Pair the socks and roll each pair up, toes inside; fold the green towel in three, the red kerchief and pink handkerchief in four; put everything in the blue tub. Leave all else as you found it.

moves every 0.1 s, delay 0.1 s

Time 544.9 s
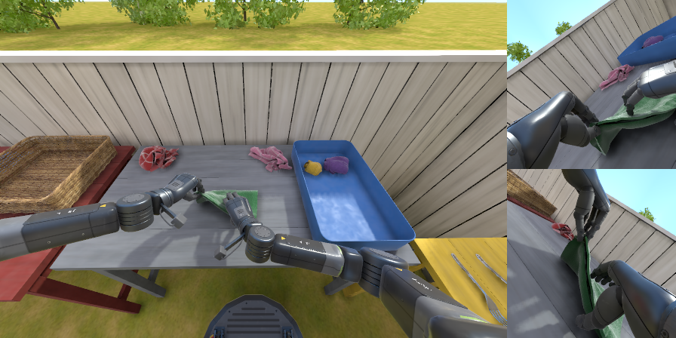C546 R480638331476586545460449576076t515501624i521592626m504592625r488593621l473590609e580615276 L454619338518590539463543418002t517464625i521448626m505448626r488453622l473451609e372562260 E500543

R487498504503504502500
R488498506503504502500
R489498508503505502500e483503502
R490498509504505502500
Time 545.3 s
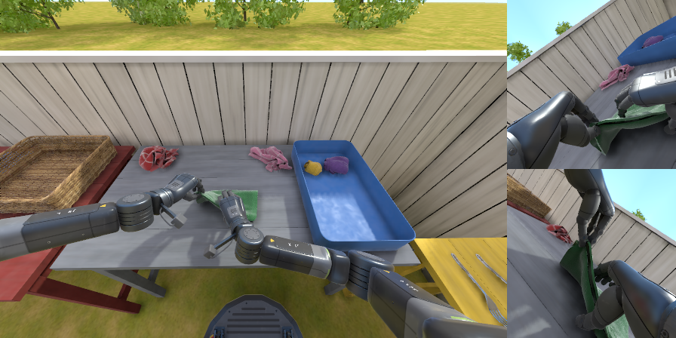C546 R475638333477584550465445576076t515501624i521592626m504592625r488593621l473590609e573617275 L454619338518590539463543418002t517464625i521448626m505448626r488453622l473451609e372562260 E500543

R492499511503505501500
R493499511502505501500
R495499512501505501500
R497499513501504500500
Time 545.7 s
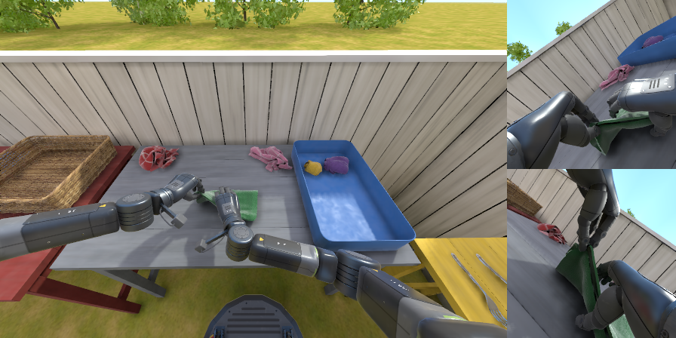C546 R471637338480581555472442576076t515501624i521592626m504592625r488593621l473590609e566618275 L454619338518590539463543418002t517464625i521448626m505448626r488453622l473451609e372562260 E500543

R501499514501504500500
R504499513500503500500
R509499508500503500500
R513499504499503500500 L501500499500499501500
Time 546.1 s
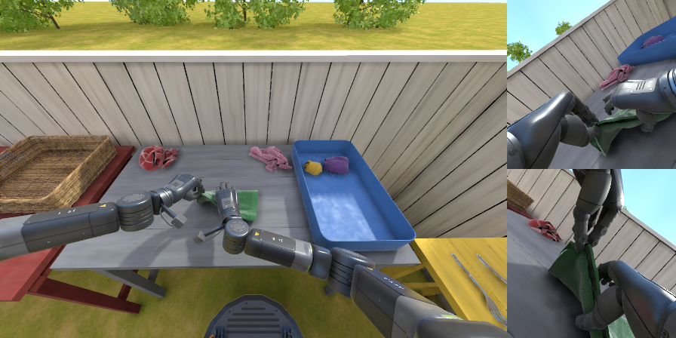C546 R471637343483581556476441577076t515501624i521592626m504592625r488593621l473590609e563618276 L454619338518590539463543418002t517464625i521448626m505448626r488453622l473451609e372562260 E500543

R515499500 L501501499500498501500
R515499499499501500500e512498501 L502502498500498500500
R516499499499501500500 L502502498
R515499499499501500500 L501502498501499500500
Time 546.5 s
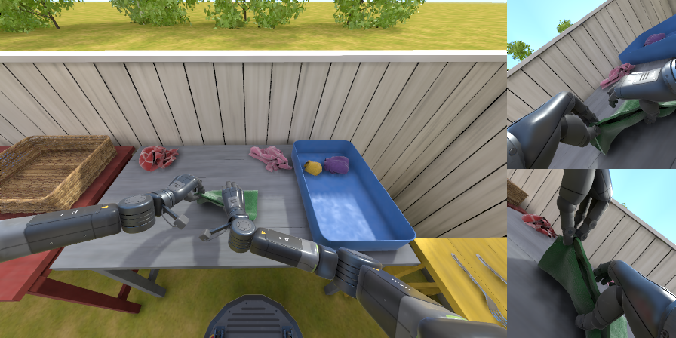C546 R477637344484582555478442579076t515501624i521592626m504592625r488593621l473590609e566618276 L454620338517590539465543417002t516464625i521448626m505448626r488453622l473451609e372563260 E500543

R515500499499501499500 L501503498
R515500499499501499500 L502504498500498500500
R516499499499502500500 L502504498501498500500
R516499499 L502504498501497500500
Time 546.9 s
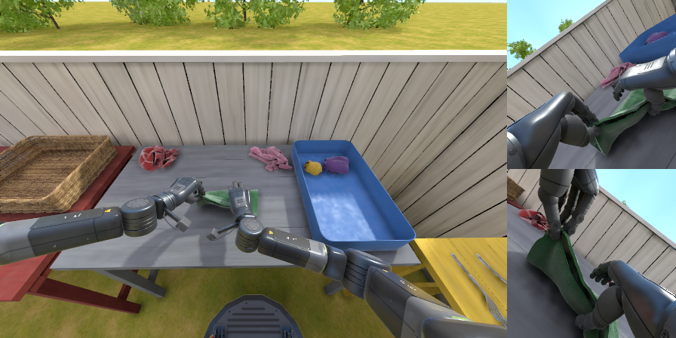C546 R483638344486583554479444580076t515501624i521592626m504592625r488593621l473590609e571617275 L454622337516590540467543416002t516464625i521448626m505448626r488453622l473451609e373564261 E500543

R515499499499501500500 L501504498501497500500
R515499499 L501504498501497500500
R515499499499501500500e512497500 L502505498501497500500e502503504
R516499499499501500500 L503505498501496500500
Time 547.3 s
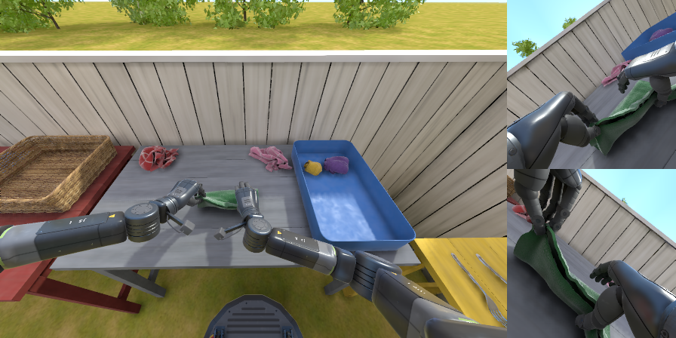C546 R489638343487583553480445581076t515501624i521592626m504592625r488593621l473590609e576617274 L454624337514589542470545416002t516464625i521448626m505448626r488453622l473451609e373566261 E500543

R516499499499501499500 L503506499501496500500
R515499499499501499500 L502507498501497499500
R512500499499501500500 L501505499501498500500
R509500499499501500500 L501503499501498500500
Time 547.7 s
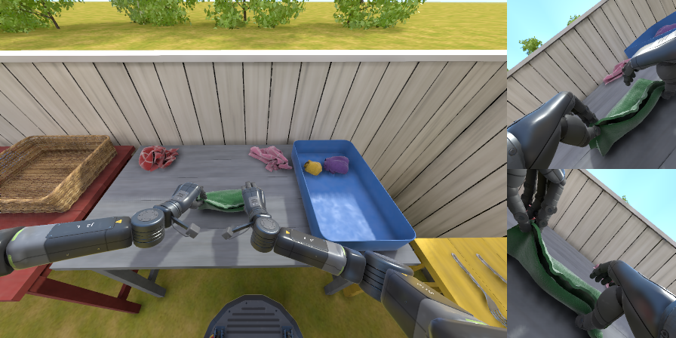C546 R495637343488584552481446582076t515501624i521592626m504592625r488593621l473590609e581616273 L455627336513589544475546415002t516464625i521448626m505448626r488453622l473451609e374568262 E500543

L502502499
R503499500
hold
hold
hold
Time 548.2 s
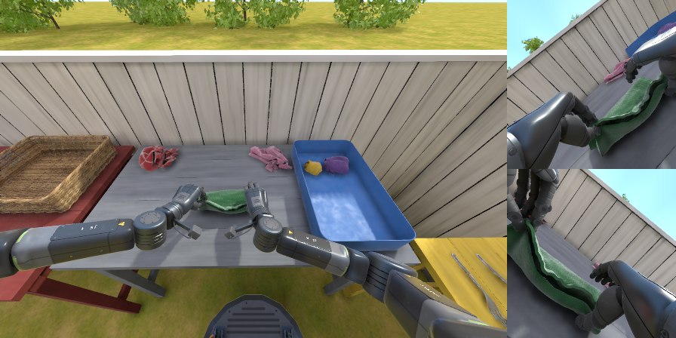C546 R497638343489585552481447583076t515501624i521592626m504592625r488593621l473590609e583616273 L455628336512588545476547415002t516464625i521448626m505448626r488453622l473451609e375570263 E500543

R501500499t500503500i500499500m500497500r500497500l500498500
R502502499t500505500i500497500m500495500r500495500l500495500
R503503499m500495500r500495500
R503502499499500500500t500505500i500497500m500495500r500495500
R503501499t500504500i500497500m500495500r500495500l499497500
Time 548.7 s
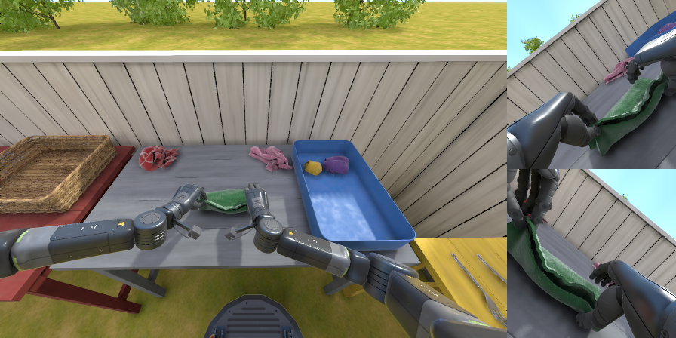C546 R498639343489585552481447583068t515505624i521589626m504587625r488588621l473585609e583616272 L455627336512588545476547415002t516464625i521448626m505448626r488453622l473451609e375570263 E500543

R503500499t500504500i500497500m500495500r500495500l500494500
R503500498t500504500i500496500m500495500r500495500l500494500
R503501498t500504500i500496500m500495500r500495500l500495500
R503501498499500500500t500504500i500496500m500495500r500495500l500495500
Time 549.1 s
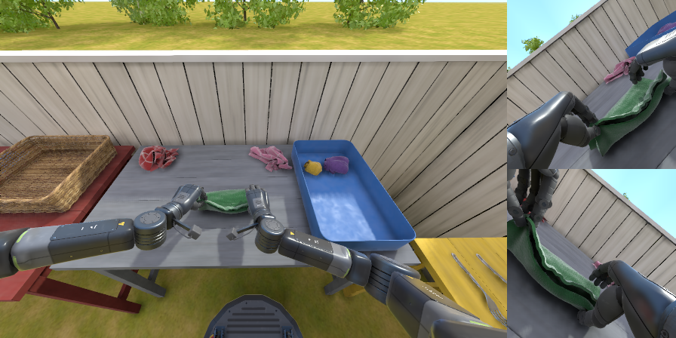C546 R499639342489585551481448583058t515510624i521585626m504581625r488582621l473579609e584616272 L455627336512588545476547415002t516464625i521448626m505448626r488453622l473451609e375570263 E500543

R502501498t500504500i500496500m500495500r500495500l500495500
R502501499t500504500i500496500m500495500r500495500l500495500
R503501498t500504500i500496500m500495500r500495500l500495500
R503501498t500504500i500495500m500495500r500495500l500495500
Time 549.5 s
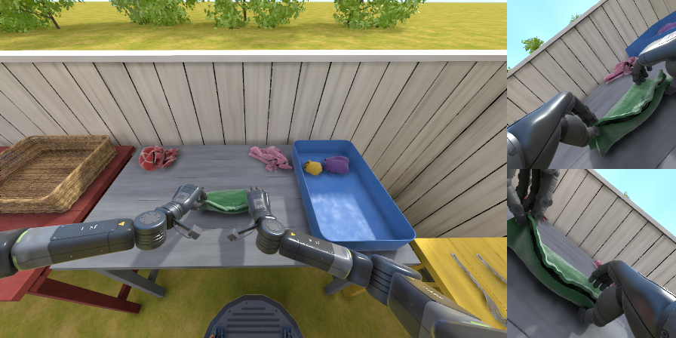C546 R499640342489586550481449584048t516515624i521580626m504575625r488576621l472573609e585616271 L455627336512588545476547415002t516464625i521448626m505448626r488453622l473451609e375570263 E500543

R503501498499500500500t499505500i500495500m500495500r500495500l500495500
R503501498t499505500i500494500m500495500r500495500l500495500
R502501498t500505500i500494500m500495500r500495500l500495500
R501501497t500505500i500494500m500495500r500495500l500495500
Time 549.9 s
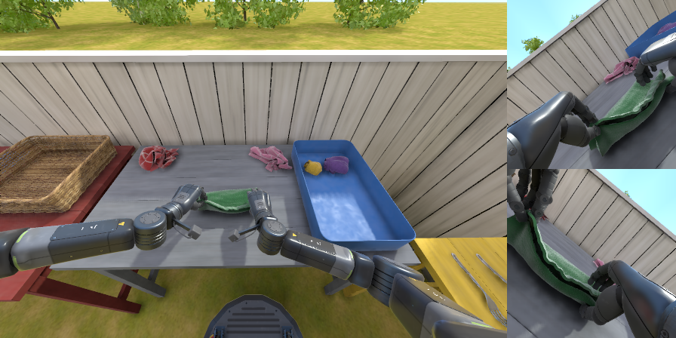C546 R500641341489586549481449584037t515520625i521574626m504569625r488569621l472567609e585616271 L455627336512588545476547415002t516464625i521448626m505448626r488453622l473451609e375570263 E500543

R501501497t500505500i500494500m500495500r500495500l500495500
R502501497499500500500t500505500i500494500m500495500r500495500l500495500
R502501497t500505500i500494500m500495500r500495500l500495500e502498502
R501500497t500506500i500493500m500495500r500495500l500495500
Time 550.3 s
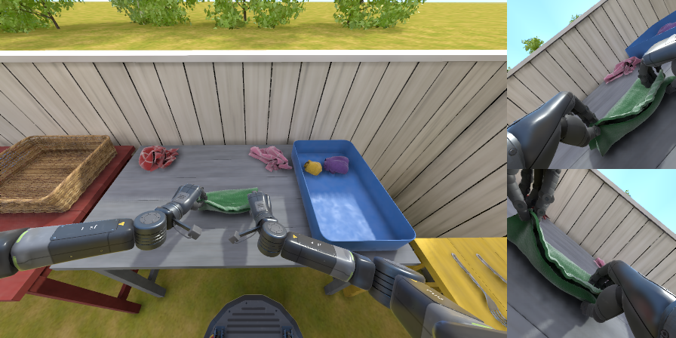C546 R500642340489587549481450585024t515525625i521566626m504563625r488563622l472561609e586616270 L455627336512588545476547415002t516464625i521448626m505448626r488453622l473451609e375570263 E500543

R501500497t500506500i500493500m500495500r500495500l500495500
R501501497t500506500i500493500m500495500r500495500l500495500
R502501497499500500500t500506500i500493500m500494500r500495500l500495500
R502501497t500506500i500493500m500494500r500495500l501495500
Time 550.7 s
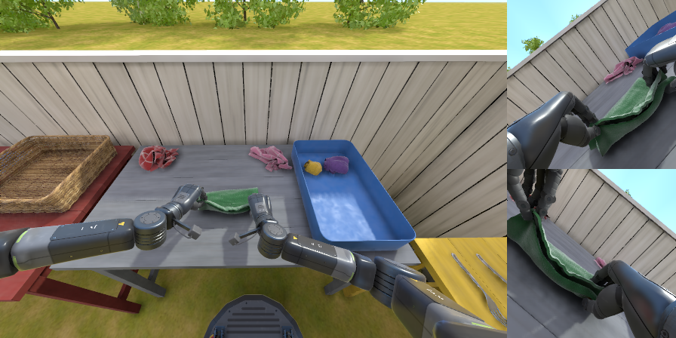C546 R500642339489587549481450585012t515531625i521559626m504558626r488558622l472555609e586616270 L455627336512588545476547415002t516464625i521448626m505448626r488453622l473451609e375570263 E500543

R502501497t500507499i500492499m500494499r500495500l501495500
R501501497t500509499i500491498m500493499r500495500
R501501497499500500500t500504499i500495499m500492499r500495500
R501501498t500507498i500494498m500497498r500495500
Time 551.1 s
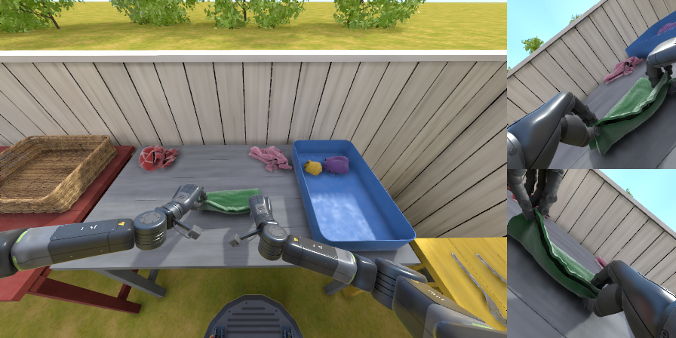C546 R501643338489587548481451585008t515532626i521555627m504554627r488551622l473549609e587616269 L455627336512588545476547415002t516464625i521448626m505448626r488453622l473451609e375570263 E500543

Rt502521493i499486495m501493496
Rt503534487i498480492m501490494
Rt505542480i497475489m501487493
Ri497476489
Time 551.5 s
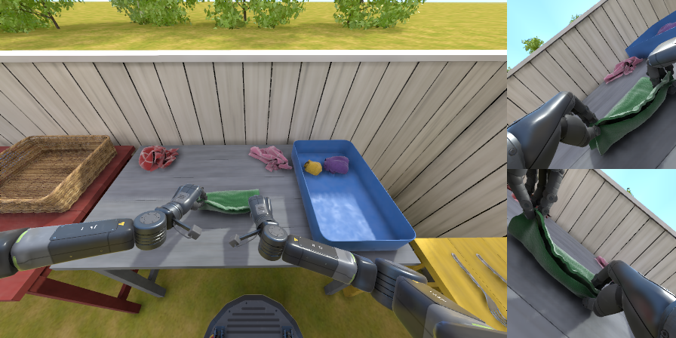C546 R501643337489587547481451585005t515534625i521554627m504553627r488548622l473549609e587616269 L455627336512588545476547415002t516464625i521448626m505448626r488453622l473451609e375570263 E500543

hold
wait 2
R502497500499500500500 L501500500499500500500
R502493500498499499500 L501500501498500501500
R503487500497498499500 L501501502496500501500
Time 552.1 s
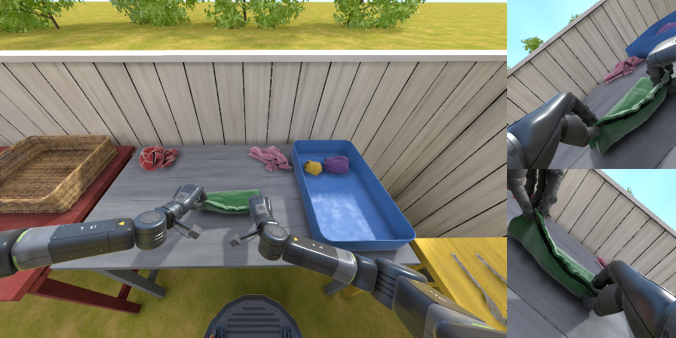C546 R501642337489588547481452586004t514534625i521553626m502553627r488548622l473549609e587616269 L455628336512589544476546414002t516464625i521448626m505448626r488453622l473451609e375570263 E500543

R503483501496498499500 L501501502495500501500
R502481501495498499500 L501500502495500501500
R501480501495497498500 L502498502496500502500
R502480501494497498500e502487515 L502497502496500502500
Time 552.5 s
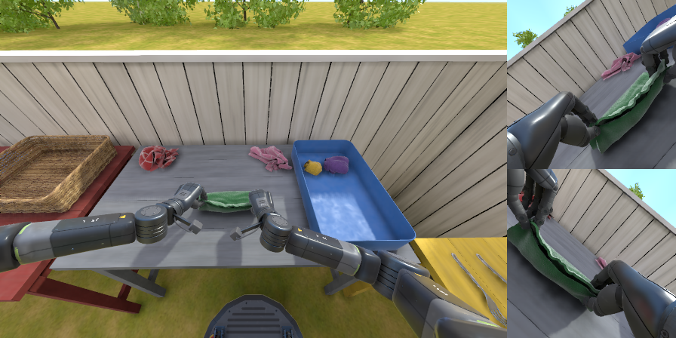C546 R501636337489590542478457587004t514534625i521553626m502553627r488548622l473549609e588614273 L455628337511591539476541412002t516464625i521448626m505448626r488453622l473451609e375568265 E500543

R502481502494498499500e501487515 L501497502496500501500
R501484502495499499500e500490512 L500497502497500501500
R501488501497499499500e499494509 L501497501498500501500
hold
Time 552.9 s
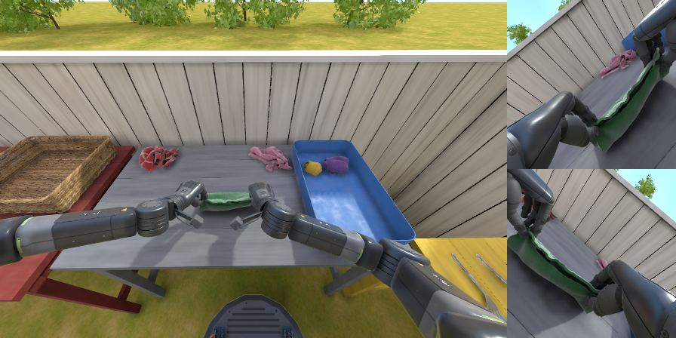C546 R502630338490594534474465590004t514534625i521553626m502553627r488548622l473549609e588609278 L455628338510594534475535410002t516464625i521448626m505448626r488453622l473451609e376567267 E500543

R501497500499500500500
hold
hold
R501495502 L500493502499500500500
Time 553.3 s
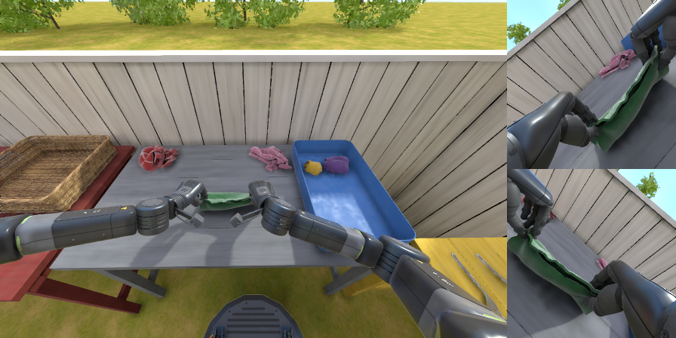C546 R502628338491594532473466590004t514534625i521553626m502553627r488548622l473549609e588608280 L455627338509594533475534410002t516464625i521448626m505448626r488453622l473451609e376566267 E500543

R501489505499501500500 L500487505
R502482508498502500500 L500479508498501501500
R502478509497503500500 L500475511497502501500
R501476509497503500500 L500472513496502501500
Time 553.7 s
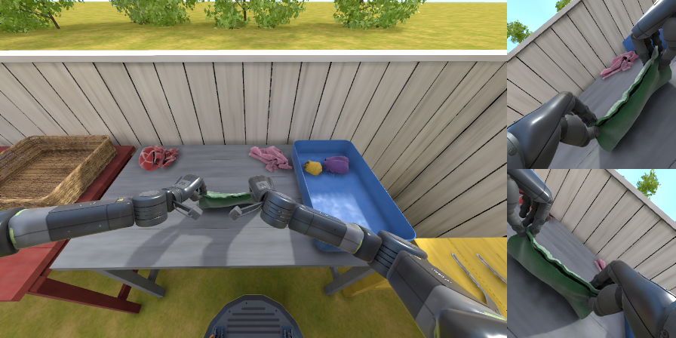C546 R502623340492595531475468591004t514534625i521553626m502553627r488548622l473549609e587607282 L455622340509595531474532409002t516464625i521448626m505448626r488453622l473451609e376564268 E500543

R500476507497504499500 L500473513496502501500e503480508
R501477505497506499500 L500473513497504502500e501478506
R500477502497507500500 L499474514498506502500
R498477501498508500500 L498474515498508501500
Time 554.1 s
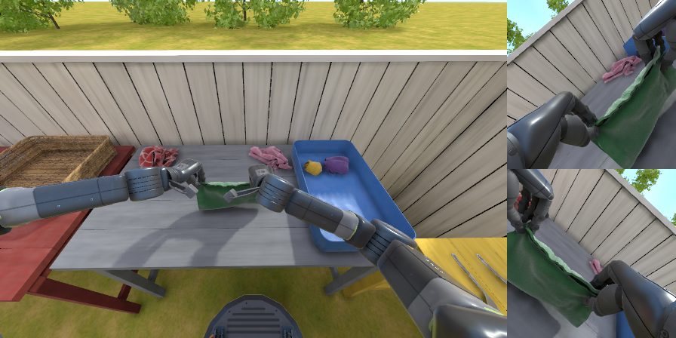C546 R502614343494596527481472594004t514534625i521553626m502553626r488548622l473549609e582603288 L454611346508596526469527409001t516465625i521448626m505448626r488453622l473451609e376555270 E500543

R496477500498510500500e479490515 L497474516498510501500
R494477500498511500500 L496474517498510501500
R493478499497510499500 L496476517498510501500
R492479500497510499500 L496477517497510501500
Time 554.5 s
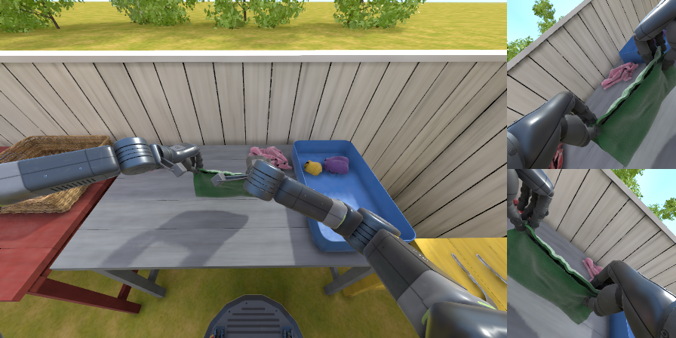C546 R500605343498597524495476597004t514534625i521552626m502553626r488548622l473549609e574599293 L452601353510597521457524413001t517464625i521448626m505449626r488453622l473451609e377548271 E500543

R492480500498511500500 L496478518498511501500
R491481500498512500500 L496478520498512501500
R489482500498511500500e475481513 L496480520499512501500
R487483502499510500500e494451527 L497483519499511501500
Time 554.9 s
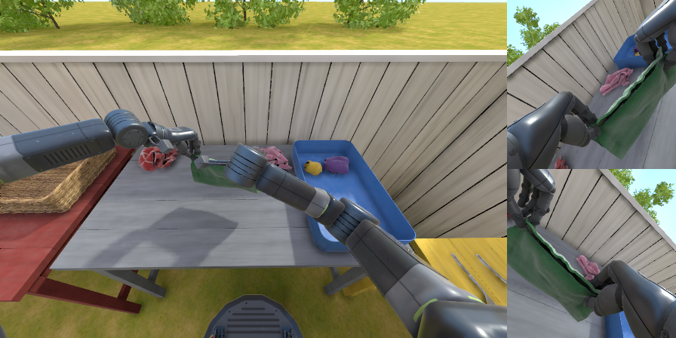C546 R496597343502598520510479597004t513534625i521552626m502553626r488548622l473549609e562595298 L450592361512598516443520420001t517464625i521448626m505449626r488453622l473451609e380542274 E500543

R491486503500510500500e504436530 L498486517500510501500
R494487505499511500500e498442522 L498487518500511501500
R489487505498512501500e486450514 L497486521500512501500
R484485506499512501500e478454510 L496485523500512501500
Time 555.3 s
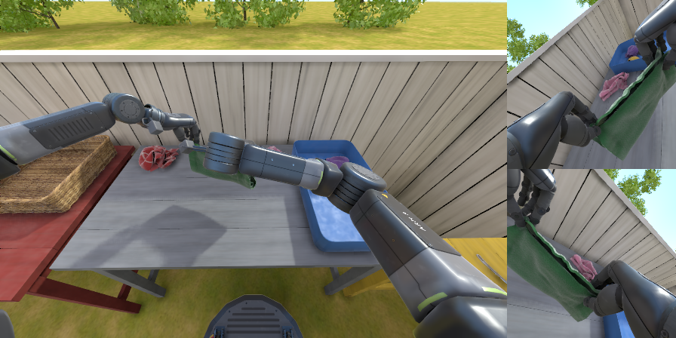C546 R491591345505598519525480595004t513534625i521552626m502553626r487548622l473549609e559574308 L449587369513598513431519430001t517464625i521448626m505449626r488453622l473451609e384542280 E500543

R483485507499513501500e474459506 L496486525499512501500
R484487507499512500500e473468502 L497488523499512501500
R488489506499509500500e477479499 L498490518500510501500
R492492503500506501500e484486499 L499493512501506501500
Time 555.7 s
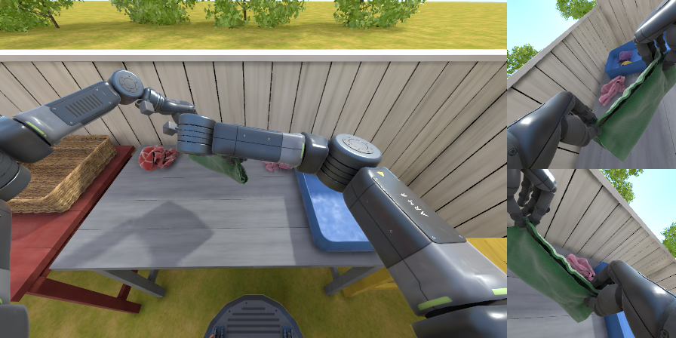C546 R484586348508598516541482589004t513534625i521552626m502553627r487548622l473549609e550557310 L447581379515598510420518443001t517464625i521448626m505449626r488453622l473451609e393544289 E500543

L500495505
L501499500500501501500
hold
R501499499
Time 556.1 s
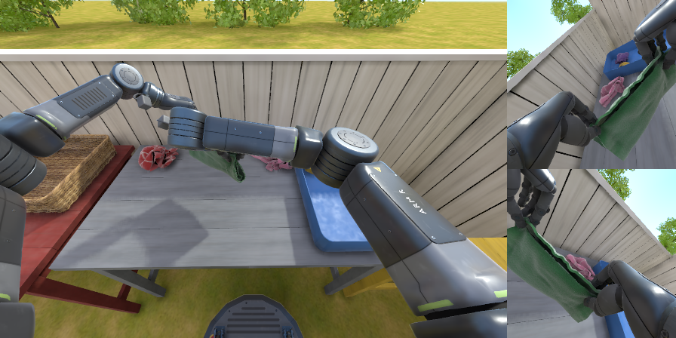C546 R483585349508598516545482587004t513534625i521552626m502553627r487548622l473549609e546553310 L446580381514599509417517446001t517464625i521448626m505449626r488453622l473451609e397544292 E500543

hold
hold
hold
hold
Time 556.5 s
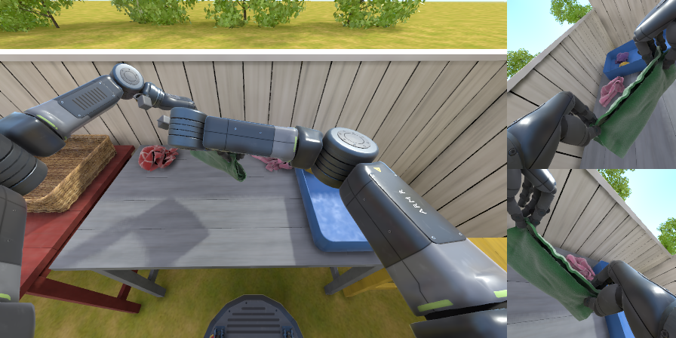C546 R483585349508598516545482588004t513534625i521552626m502553627r487548622l473549609e546553310 L446580381514599509417517446001t517464625i521448626m505449626r488453622l473451609e397544292 E500543

hold
hold
hold
hold
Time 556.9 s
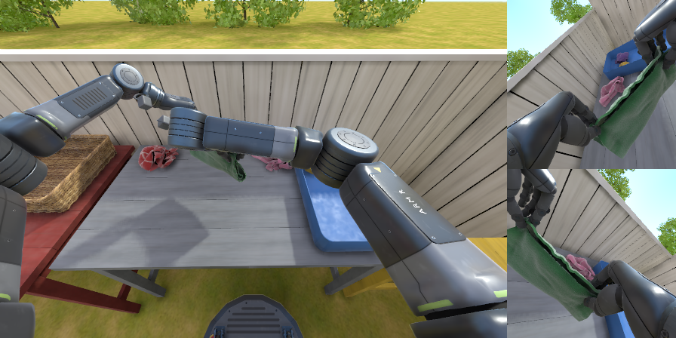C546 R483585349508598516545482588004t513534625i521552626m502553627r487548622l473549609e546553310 L446580381514599509417517446001t517464625i521448626m505449626r488453622l473451609e397544292 E500543

B500499498
B501498490
B502496479
B502494467
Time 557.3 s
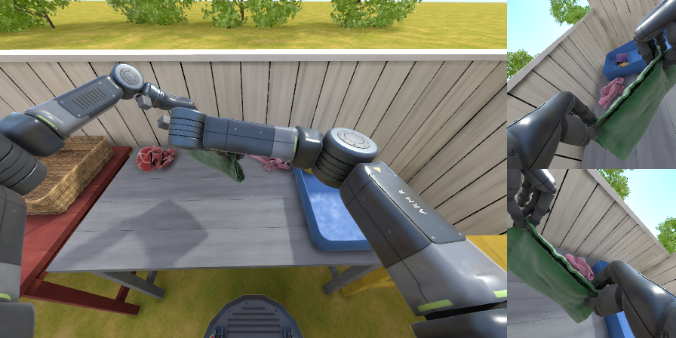C546 R483585349508598516545482588004t513534625i521552626m502553627r487548622l473549609e545553311 L446580382514598509417517446000t517464625i521448626m505449626r488453622l473451609e397544292 E500543

B502491457
B503489448
B504488441
B505487433
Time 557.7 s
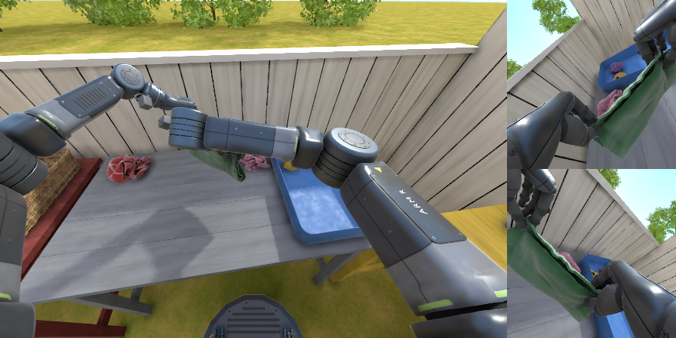C546 R483585349508598516545482588004t512534625i521552626m502553627r487548622l473549609e544553311 L447580382514599509417517446000t518464625i521448626m505449626r488453622l473451609e395544290 E500543

B505486427
B504485424
L501498498 B504484421
B505484420
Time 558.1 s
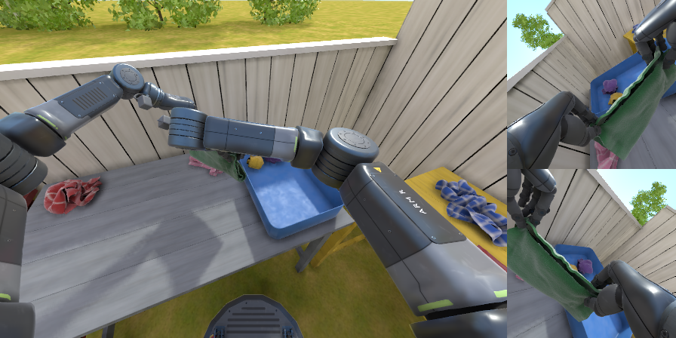C546 R483585349508598516545482588004t512534625i521552626m502553627r487548622l473549609e543553311 L447580381514599509417517446000t518464625i521448626m505449626r488453622l473451609e394544288 E500543

B505484422
B504485424
B504486429
B504487434
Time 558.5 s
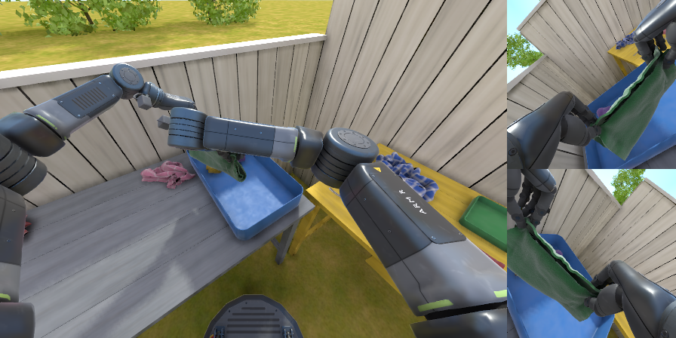C546 R483585349508598516545482588004t511534625i521552626m502553627r487549623l473549609e542553310 L446580381514599509417517446000t518464625i521448626m505450626r488453622l473451609e394543289 E500543

B504488441
B503490448
B503492458
B502494469
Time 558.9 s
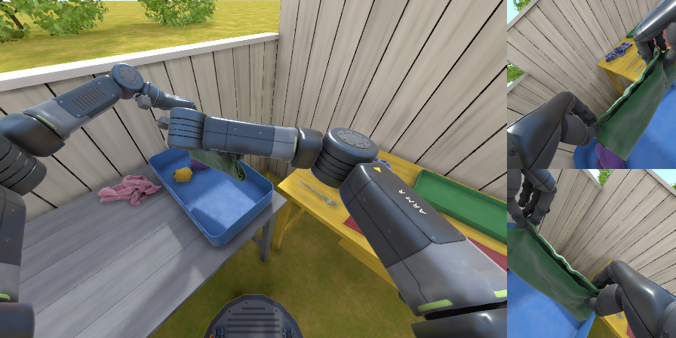C546 R482585349508598516545482588003t511534625i521552626m502553627r487549623l473549609e543553310 L446580381514599509417517446000t518464625i521448626m505450626r488453622l473451609e395544290 E500543

B501496480
B501498490
hold
hold
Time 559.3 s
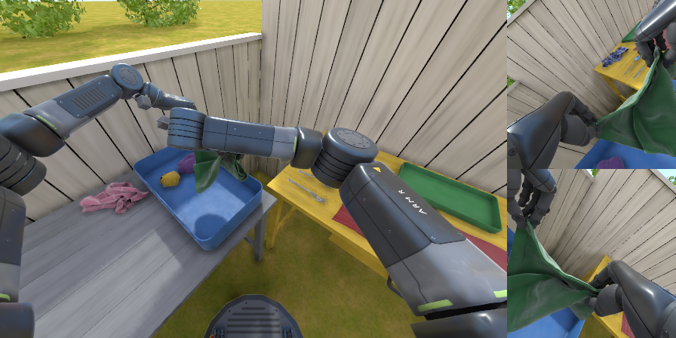C546 R482585349508598516545482588003t511534625i521552626m502553627r487549623l473549609e545553310 L446580381514599509417517446000t518463625i521448626m505450625r488453622l473451609e396544292 E500543

hold
hold
hold
hold
